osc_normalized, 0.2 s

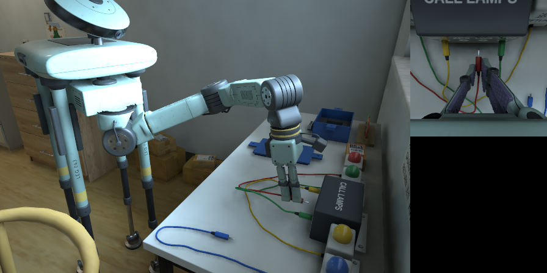R 803 171 61, 19 8 -98, 36 -93 -1, 12. Base. Camera 1113 -359 466, -70 59 -40, 64 77 -1

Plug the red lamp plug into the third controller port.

[0.035, -0.029, -0.026, 0.000, 0.000, 0.000, 1.00, 0.000, 0.000, 0.000]
